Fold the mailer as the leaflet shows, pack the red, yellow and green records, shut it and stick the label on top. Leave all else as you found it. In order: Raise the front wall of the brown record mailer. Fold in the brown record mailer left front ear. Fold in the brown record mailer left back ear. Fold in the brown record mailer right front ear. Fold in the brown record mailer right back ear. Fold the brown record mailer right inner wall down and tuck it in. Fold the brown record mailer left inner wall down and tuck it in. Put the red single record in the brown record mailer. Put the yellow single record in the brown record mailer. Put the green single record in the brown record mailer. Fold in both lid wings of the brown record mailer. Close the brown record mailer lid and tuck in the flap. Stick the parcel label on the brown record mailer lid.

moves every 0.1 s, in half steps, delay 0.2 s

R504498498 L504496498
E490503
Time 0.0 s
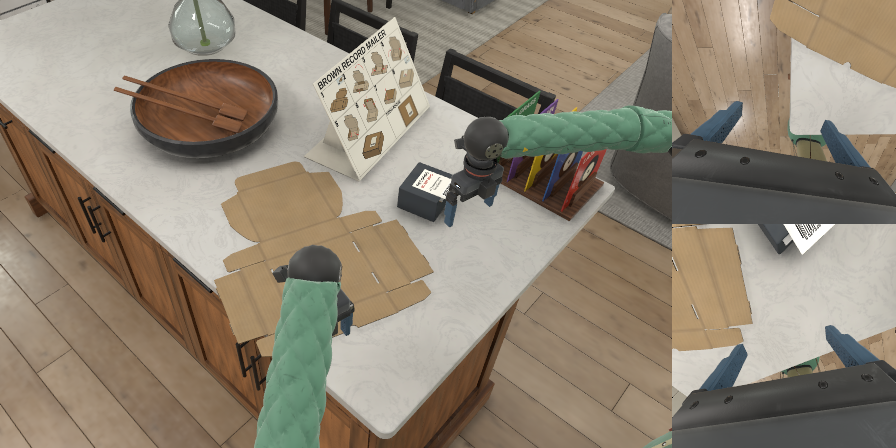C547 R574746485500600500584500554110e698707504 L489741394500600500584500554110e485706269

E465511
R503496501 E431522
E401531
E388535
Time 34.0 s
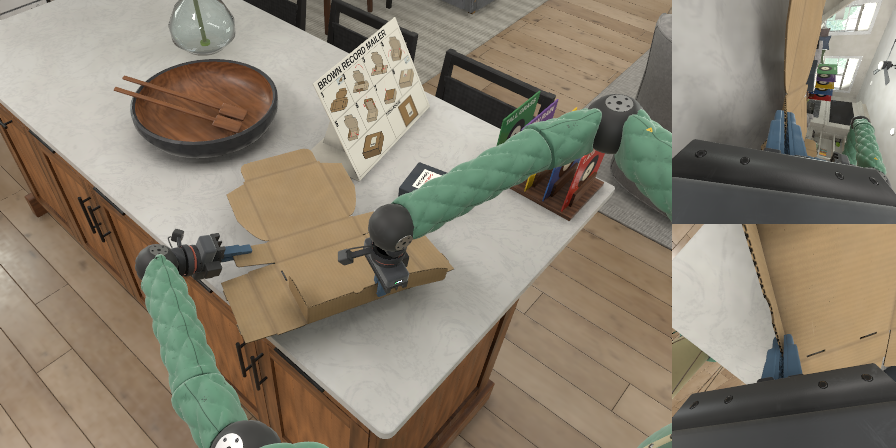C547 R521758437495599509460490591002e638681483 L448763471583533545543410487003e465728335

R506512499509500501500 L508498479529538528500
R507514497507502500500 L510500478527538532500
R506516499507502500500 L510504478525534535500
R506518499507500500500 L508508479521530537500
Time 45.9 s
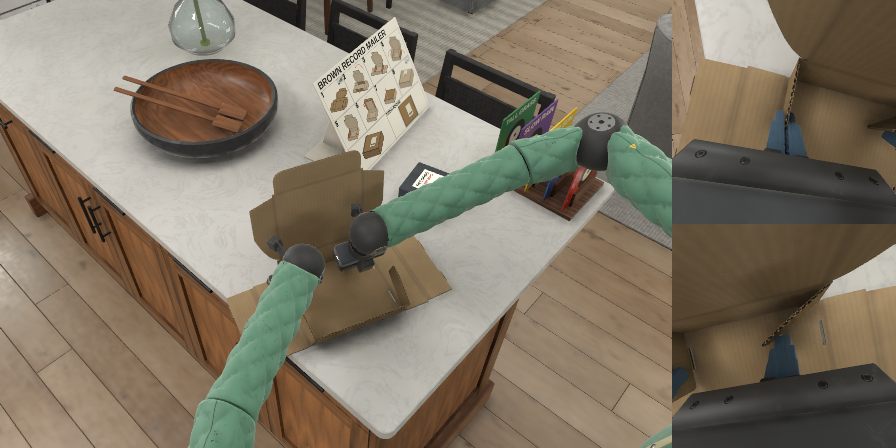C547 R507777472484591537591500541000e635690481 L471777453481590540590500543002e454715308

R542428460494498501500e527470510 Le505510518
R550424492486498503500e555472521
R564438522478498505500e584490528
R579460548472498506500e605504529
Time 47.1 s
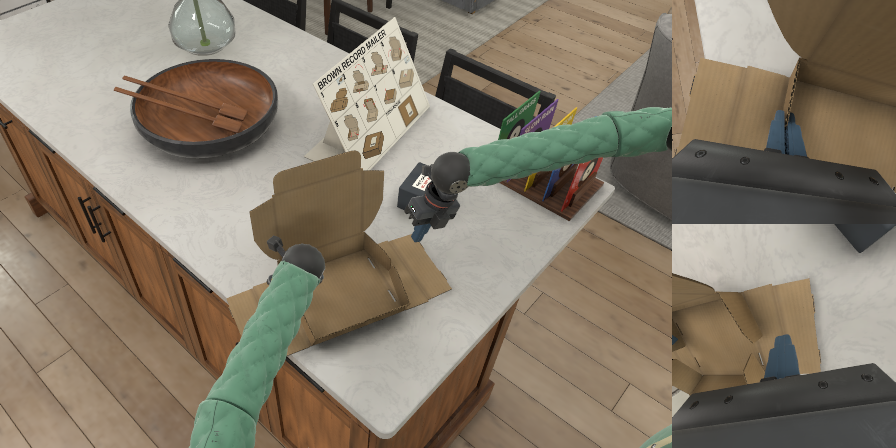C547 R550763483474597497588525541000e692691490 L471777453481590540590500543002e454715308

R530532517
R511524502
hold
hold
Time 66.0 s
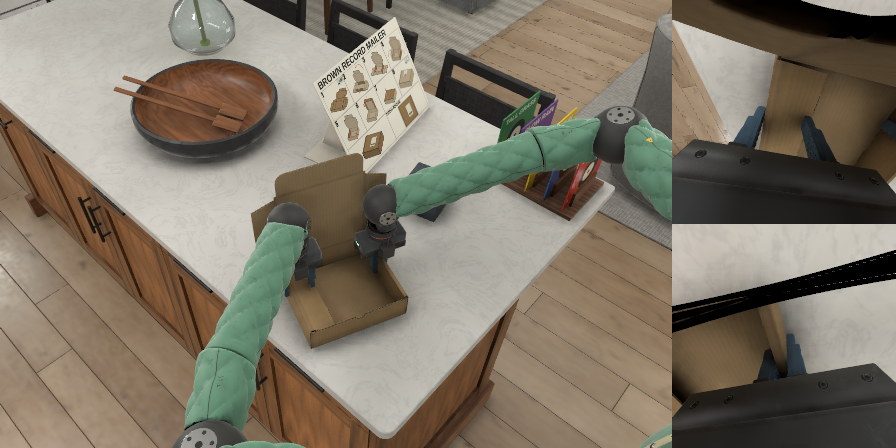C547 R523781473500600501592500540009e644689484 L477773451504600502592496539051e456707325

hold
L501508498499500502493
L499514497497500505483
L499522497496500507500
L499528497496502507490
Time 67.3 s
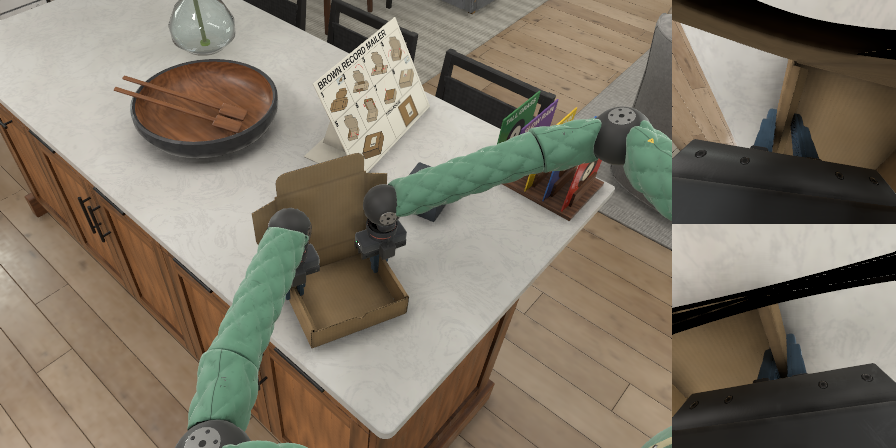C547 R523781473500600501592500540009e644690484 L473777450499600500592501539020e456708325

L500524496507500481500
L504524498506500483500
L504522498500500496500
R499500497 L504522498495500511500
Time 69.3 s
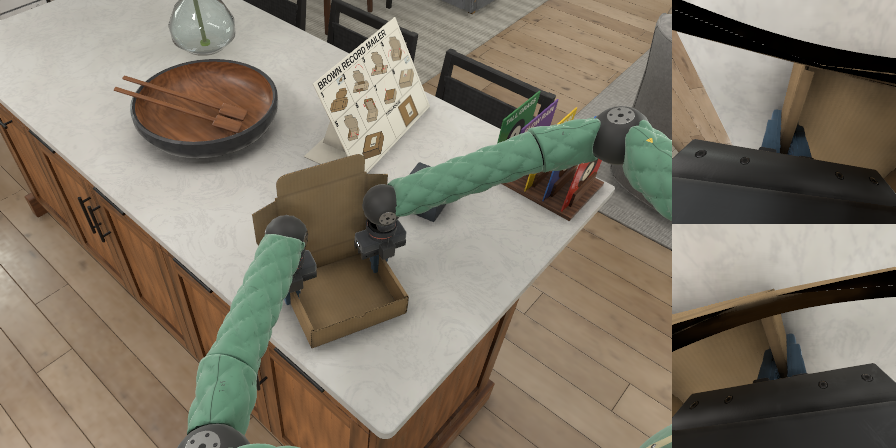C547 R523781473500600501592499540009e644689484 L472781450499600500592501539010e456709325

R509494482499502502500e494504498 L509492496
R510490485e494502498 L509486496
R505478492e492498497 L508476498
R506442499e496482500 L506440499e505496518
R506412499e496468500 L504412500e499466516
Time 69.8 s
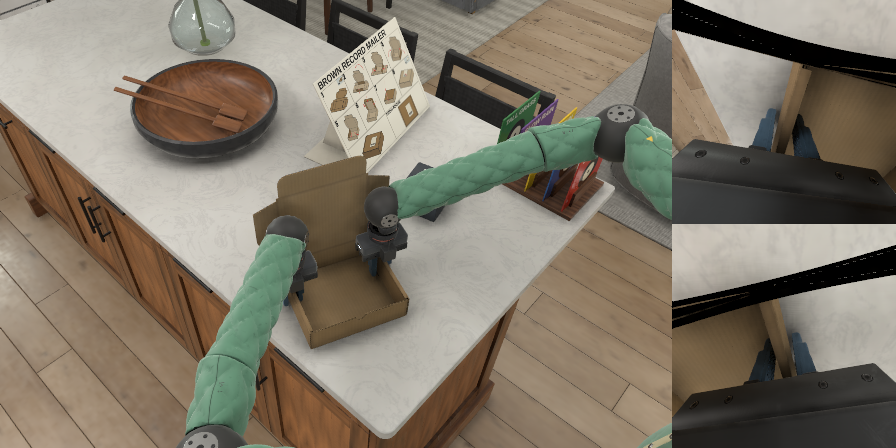C547 R524781471500600500592500539026e645687485 L473780449499600500592501539026e456709324

R506414499e497470498 L503414499e500472519
R506440499499500497500 L501438498e501474517
R508470503503500488500 L498472496495500508500e506486525
R510488504508500479500 L490490496492500521500
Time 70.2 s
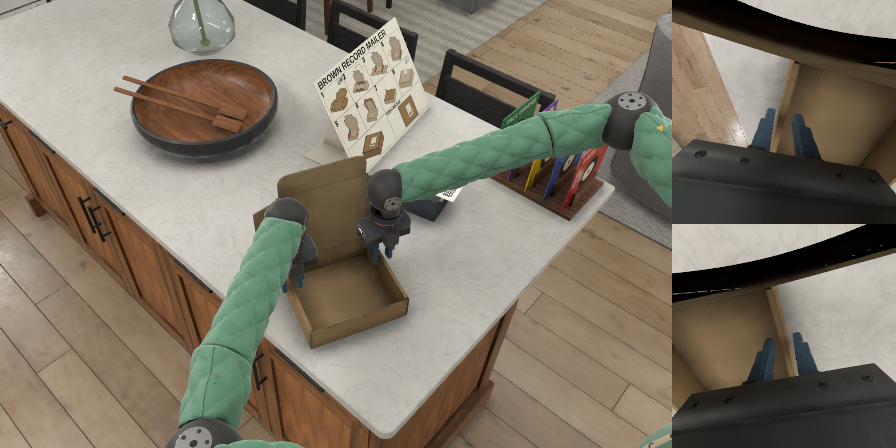C547 R525766471500600500592500539026e647679485 L473765449499600500592501539026e455702323

R513500506512500474500 L489500495488500526500
R516500505511500476500 L490500494488500526500
R513508501508500484500 L496506495492500516500
R507520500 L502520497
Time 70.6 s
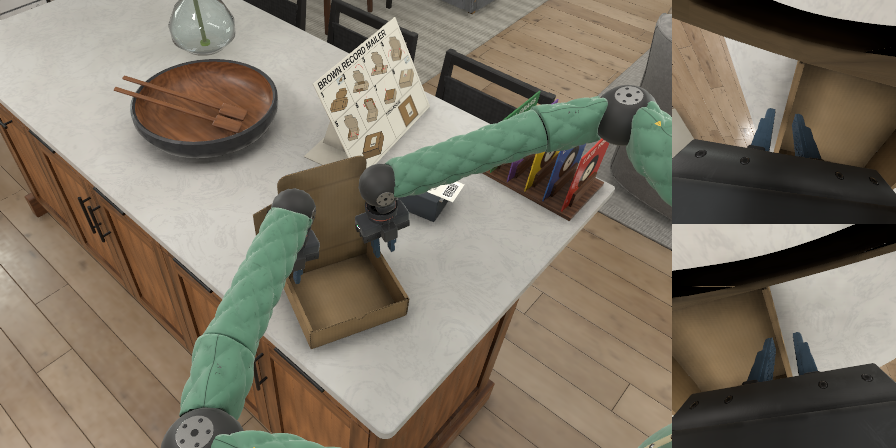C547 R526764472515599506591484538026e640675483 L471763448486599494591516538026e456698328

R504528498 L504528498
R503530499 L503528499
R504528500 L502522501
R504528500
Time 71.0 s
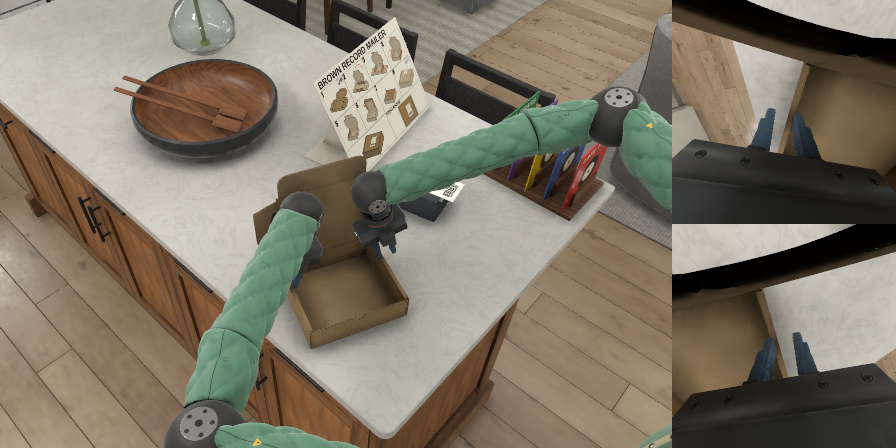C547 R527766472519598508590479538025e638677482 L470766448481598492590521538025e456700329

L500520500
hold
hold
R504506500e490502496 L500500500
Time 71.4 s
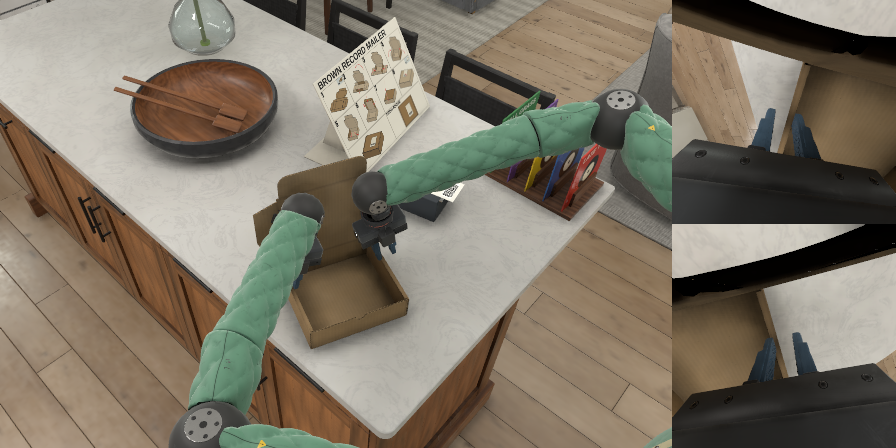C547 R527766472519598508590480538025e637678482 L471767448481598492590521538025e457700329

R511484502501498498513 L500482500500500500500
R530456512500490500500 L501482498506500490500
R559432523497480501500 L505486496512500477500
R587432531496468502500e579470522 L509492494515500469500e496520476
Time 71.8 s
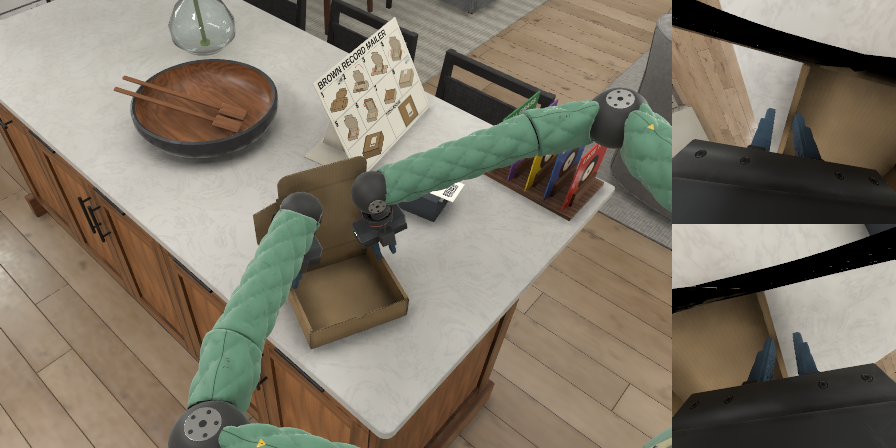C547 R527765473519598508590479539026e640675483 L470766449482598492590520538026e456700328

R600450540496462502500e590480522 L509496494514500466500
R601468546494460501500e593490519 L507500497514500466500
R601474550494458498500 L500506500514500466500
R600474552494458498500 L498506503514500466500
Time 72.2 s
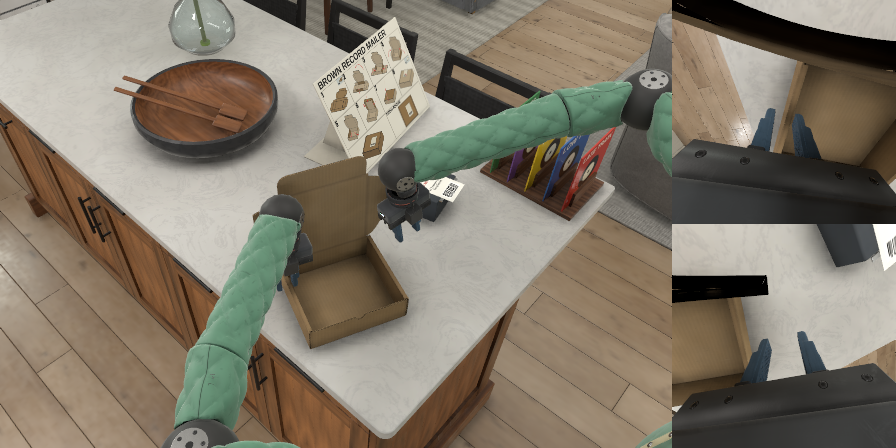C547 R545754480516598510579482559038e662668487 L471765448504600501592496539026e454704320

R599474549494460501500e597500507 L499504502514500466500
R602470548494458501500e602498503 L503500499516500467500
R601468546496458500500e595500499 L504500498514500471500
R601470546496460500500e598506496 L504504498509500482500
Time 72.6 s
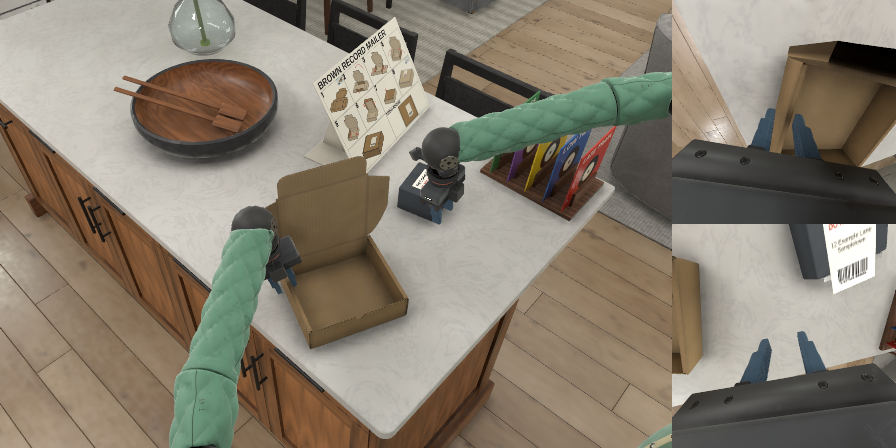C547 R565749490512599510557485581038e686666489 L470767448528595511588470537026e454710313

R601472546494460501500e594504491 L504512498503500492500
R602472548494458501500e594502486
R602472548494458501500
R600472547496458500500 L500498500
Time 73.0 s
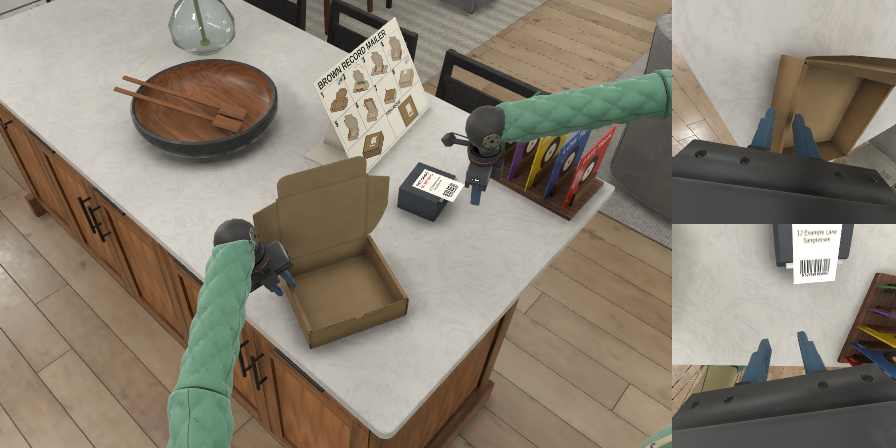C547 R586743500509599510530488595038e710665486 L471768448539591516584458535026e454714312

R600472545496460500500
R601470546496458500500e580508475
R600470545494458501500e574506473
R598470543496460500500e567508474
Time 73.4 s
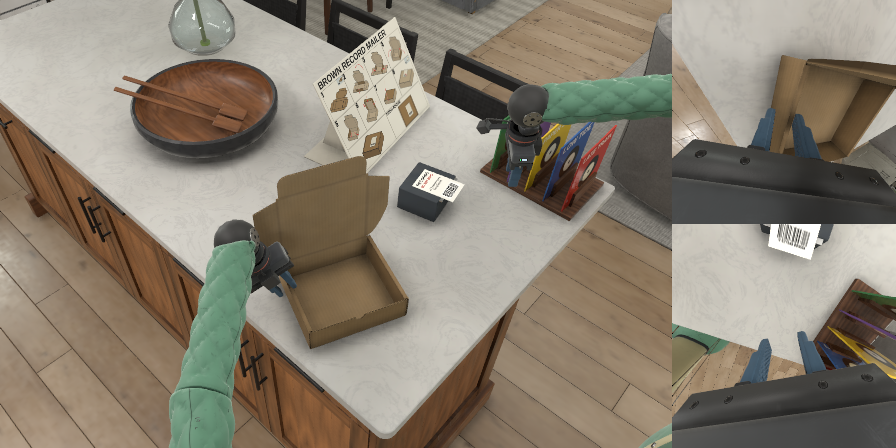C547 R607737510505600508501492600038e731667480 L470769448539591516584458535026e454714312

R601470546496458500500e562512473
R600472545496458500500e558512473
R601470546494458501500e556514472
R600470544494458501500e548512473
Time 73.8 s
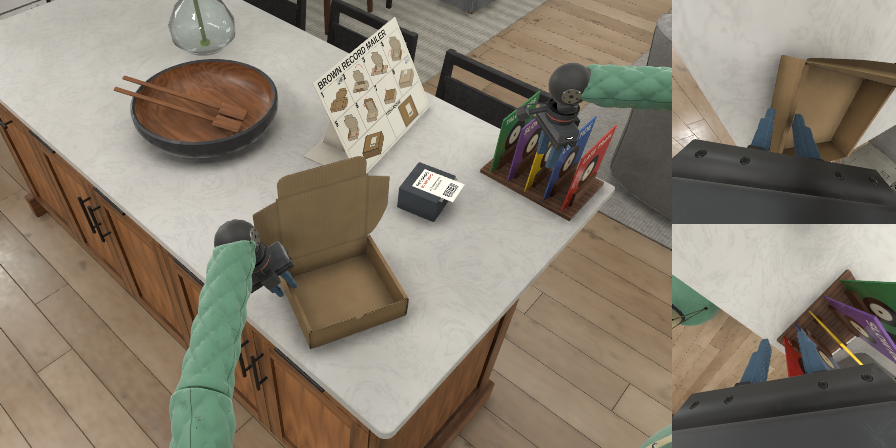C547 R628732520503600506471495596038e749669472 L471769448539591516584458535026e454714312

R600470545496458500500e542508475
R600470545496458500500
R595472541496460500500
R575484531497470501500
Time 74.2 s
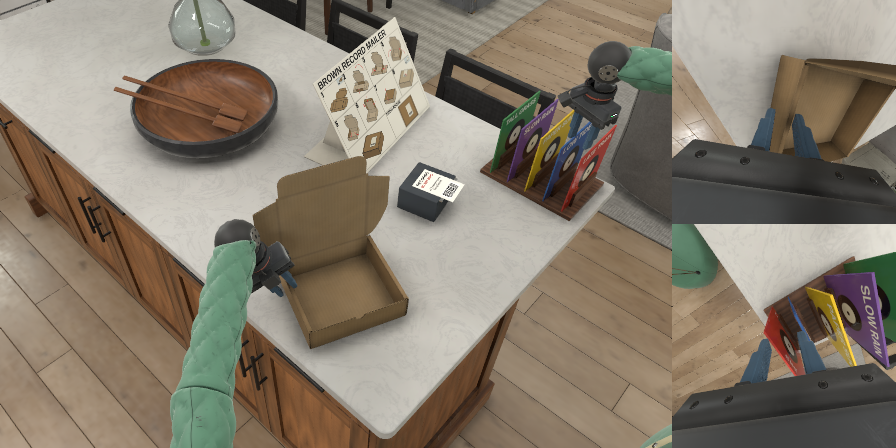C547 R649726529500600502444498583038e761672464 L471769448539591516584458535026e454714312

R548496518498482499500
R522500510500490500500
R506498502
hold
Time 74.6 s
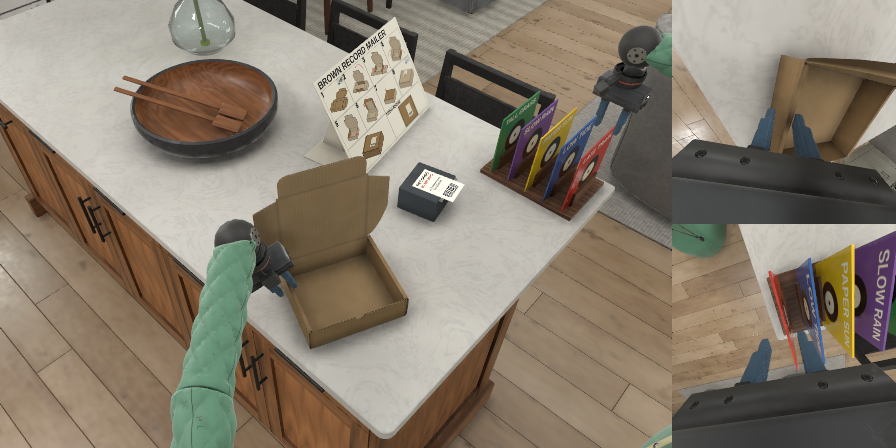C547 R663724536500600500429500570038e767674461 L471769448539591516584458535026e454714312

hold
hold
hold
R499496494 L499496494
L497498493
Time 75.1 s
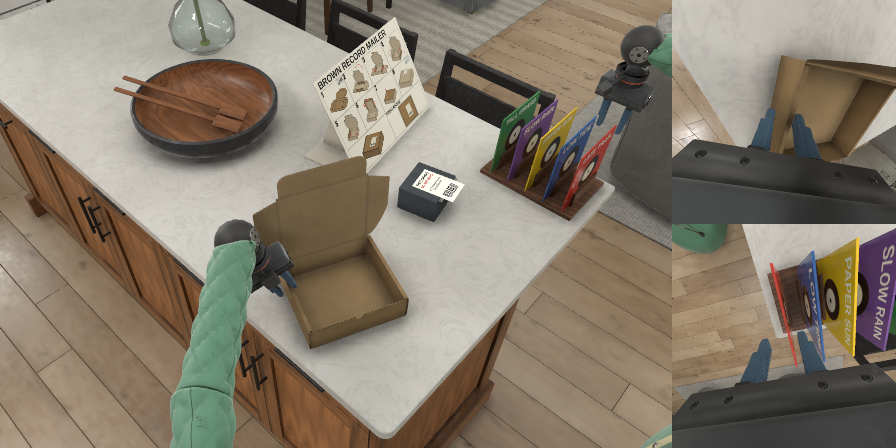C547 R664724536500600500428500570038e767674461 L471769448539591516584458535026e454714312

hold
hold
R489520498500498500500
R480544502500496500500
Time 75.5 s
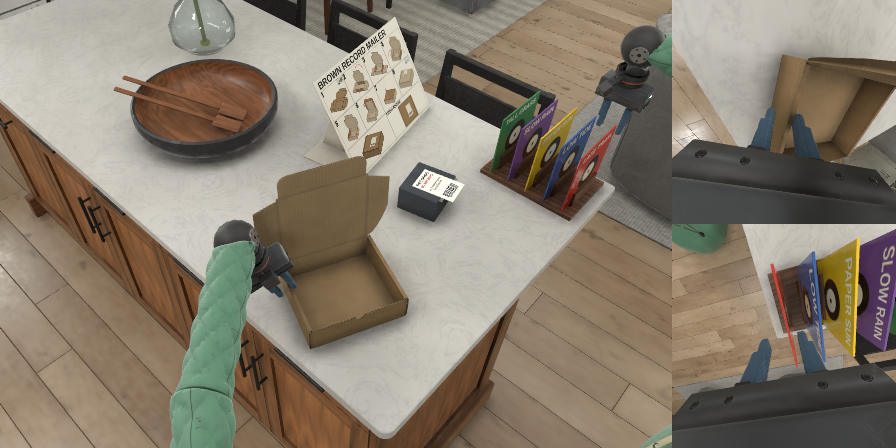C547 R663724536500600500428500570038e767674461 L470769448539591516584458535026e454714312

R483550501
R494538498501498498500e478502517
R500532496e483498513
R500528496
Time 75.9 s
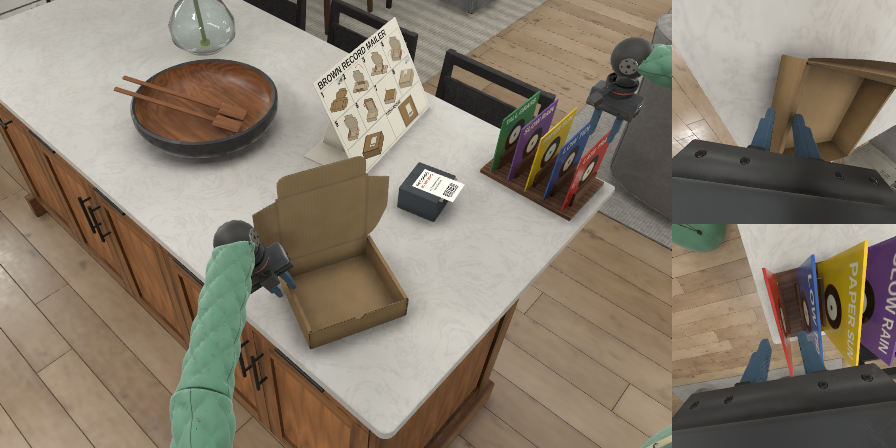C547 R661734536500600500427500568038e765675462 L470769448539591516584458535026e454714312

R500518496
hold
hold
R498494496500500500462
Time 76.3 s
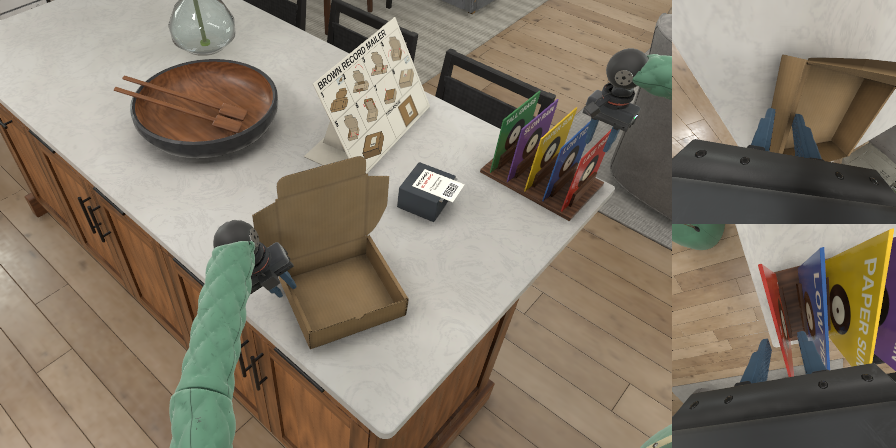C547 R661738536500600500427500568038e765676462 L470769448539591516584458535026e454714312

hold
hold
hold
hold
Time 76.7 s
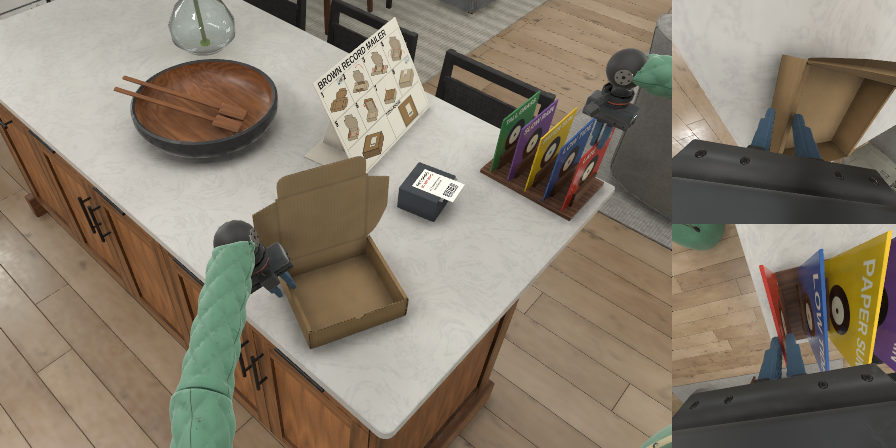C547 R661738536500600500427500568003e765676463 L470769448539591516584458535026e454714312

hold
R499488497
R499450497
R496408495
R483390486499506502500
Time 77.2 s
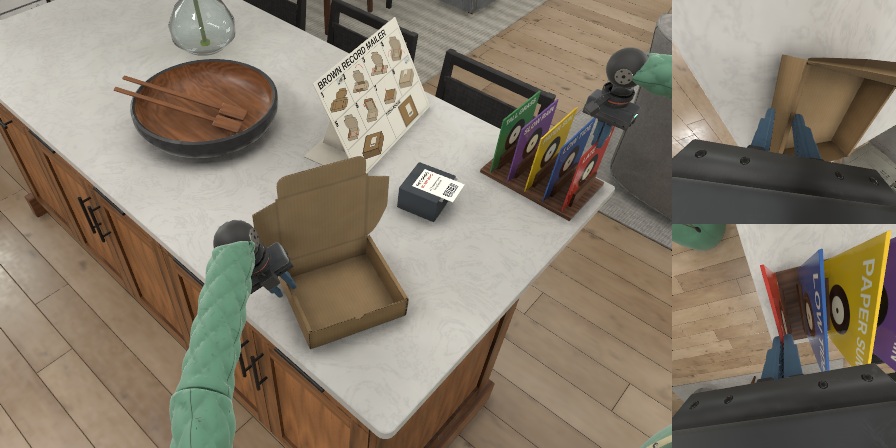C547 R661735536501600500427501568003e765675462 L470769448539591516584458535026e454714312

R463400476499514502500e465468521
R436436459497524501500e453468529
R413466447496532500500e441474536
R399488438494536501500e435478539
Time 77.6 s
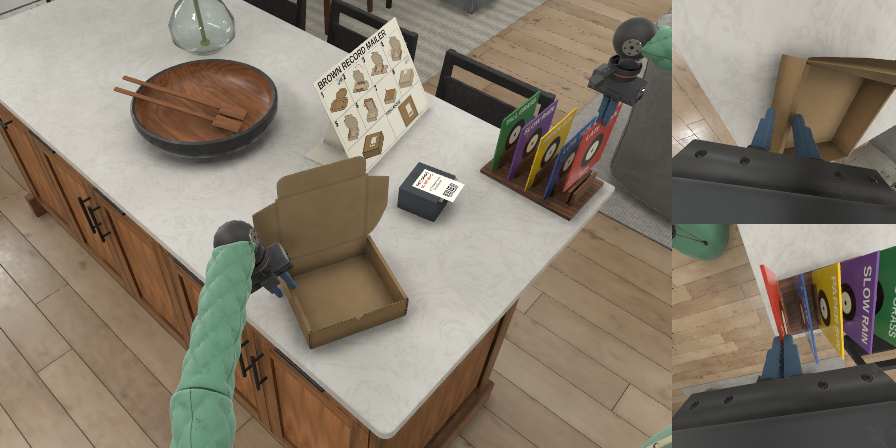C547 R654716532500600499434501575003e761670464 L470769448539591516584458535026e454714312

R401494439494536501500e433482538
R402496438494536501500e431482537
R402498438494534501500e427480537
R399496438493534503500
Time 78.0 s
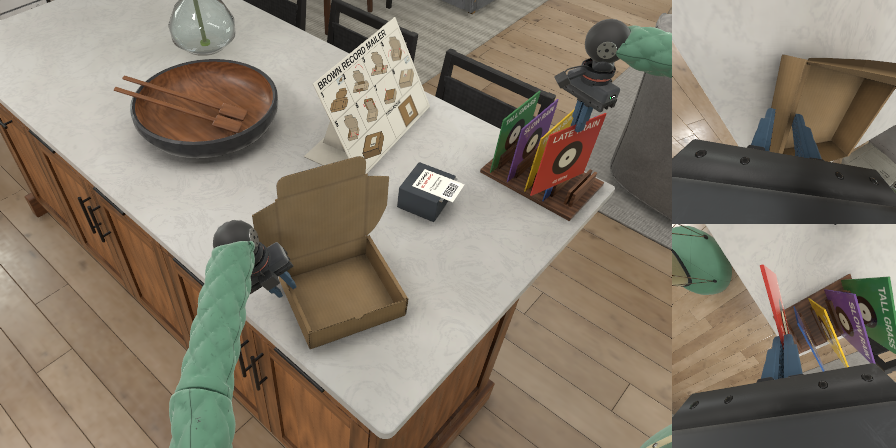C547 R633715520499600495456504589003e750666471 L470769448539591516584458535026e454714312

R401494439493536503500
R403496440494536501500e416484535
R399496438494536501500e410480533
R399496436494536501500e407480531
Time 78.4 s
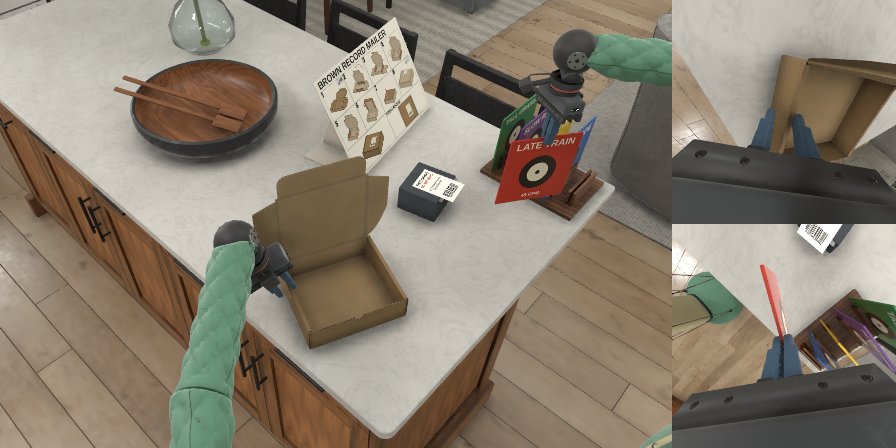C547 R612715508496600492480507598003e737662477 L470769448539591516584458535026e454714312

R400496437494534501500e406484528
R399496438494534501500e407488526
R401496439494536501500e402486523
R401496439494536501500e402488520
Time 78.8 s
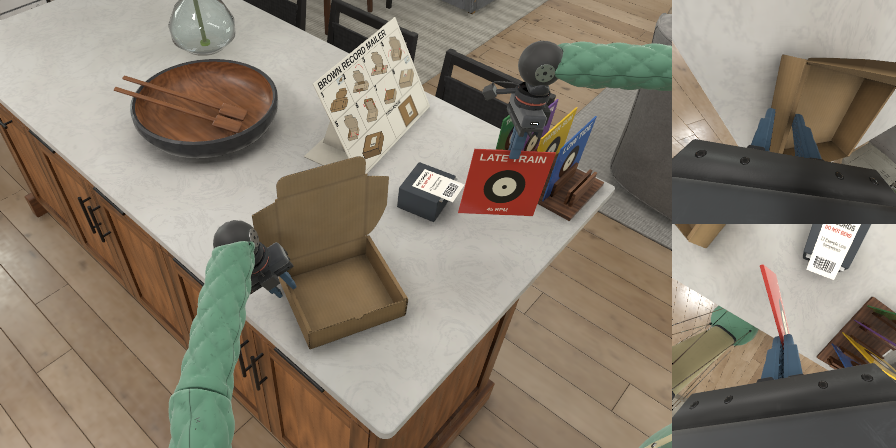C547 R588715495493599489508512599003e720657482 L470769448539591516584458535026e454713312

R401496439496536502500e399488517
R403496440496534502500e399490514
R401496439493534503500e396488510
R402496442493536503500
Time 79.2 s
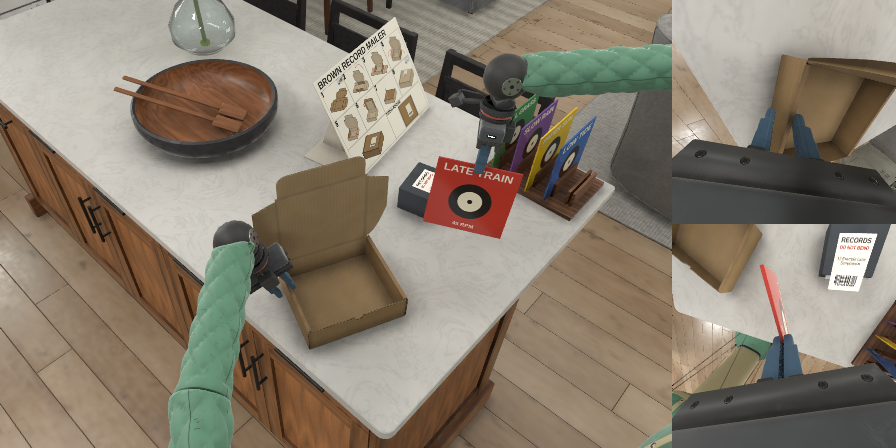C547 R569715484489599488530515594003e702654485 L470769448539591516584458535026e454714312

R402496442494536501500
R403496440496536502500e391492500
R403496440496536502500e392490495
R404496442495534504500e394494492
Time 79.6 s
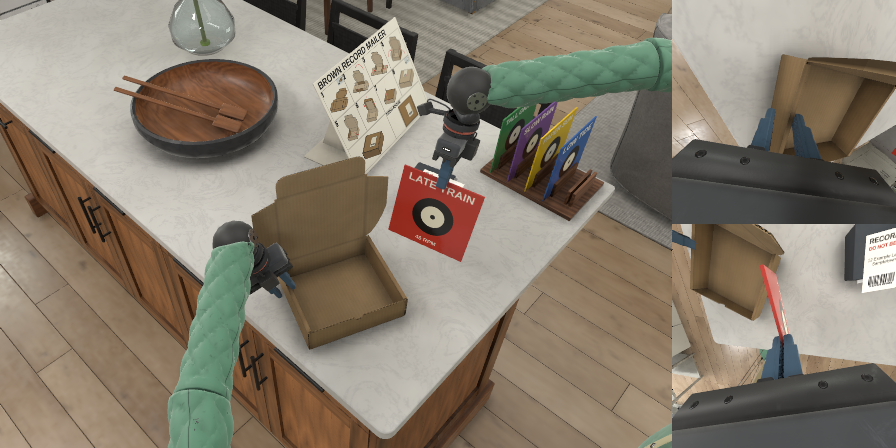C547 R548715472486598487553519582003e683650486 L470769448539591516584458535026e454713311

R403496440493534503500e392496488
R402496442493536503500e390494482
R402496442494536501500e388494479
R403496443496536502500e390498475
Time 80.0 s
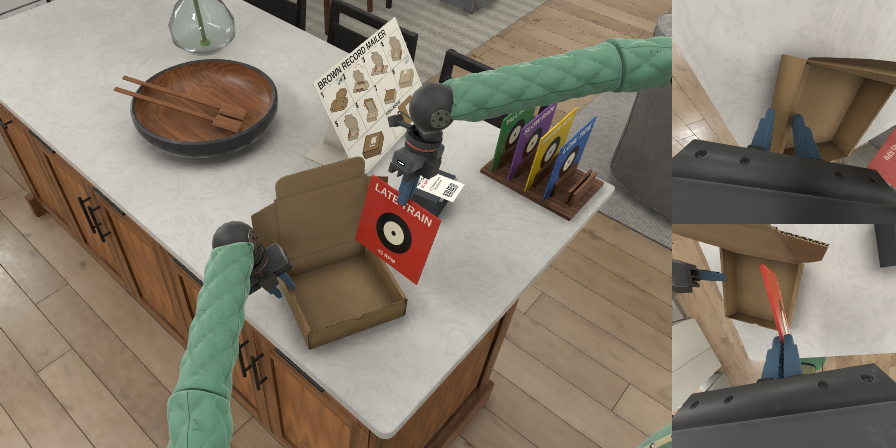C547 R527715460481597487572522566003e663646483 L470769448539591516584458535026e454714311

R404496446496534502500e392500472
R402502452495534504500e390508468
R406508466496530502500e396514467
R425514483497518501500e411524472
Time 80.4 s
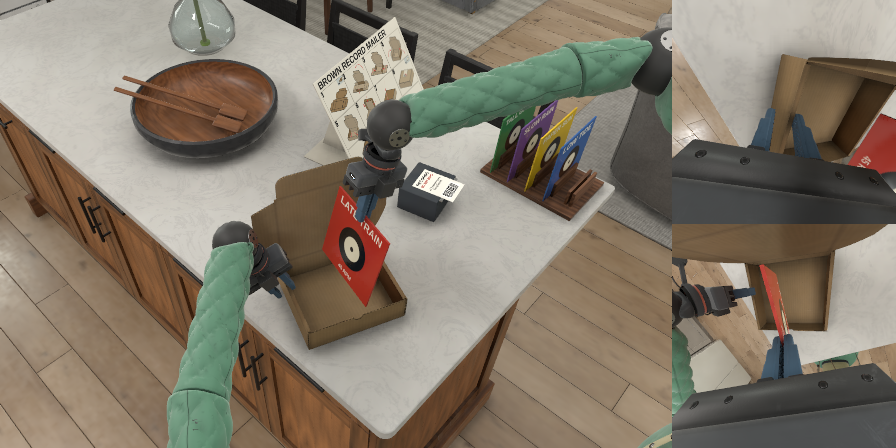C547 R505715449478597489586525545003e642643477 L470769448539591516584458535026e454713312

R452512498499506502500
R480506506
R497500505
hold
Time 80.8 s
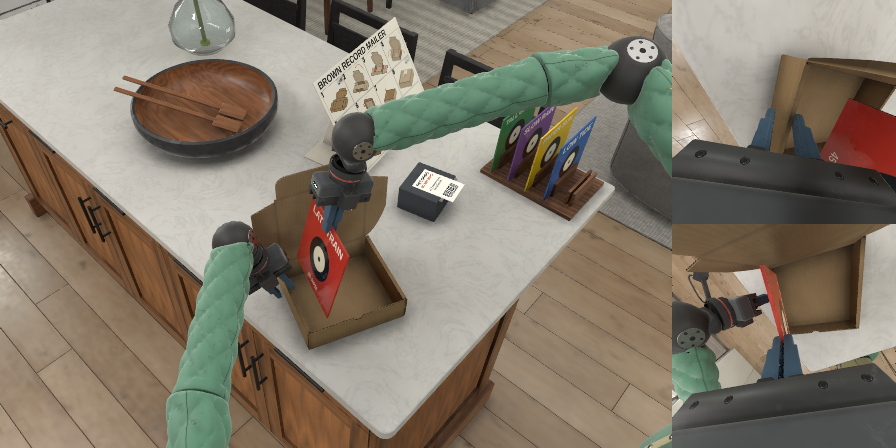C547 R493718448476597490589526537003e631645473 L470769448539591516584458535026e454713312

hold
hold
hold
R504498500
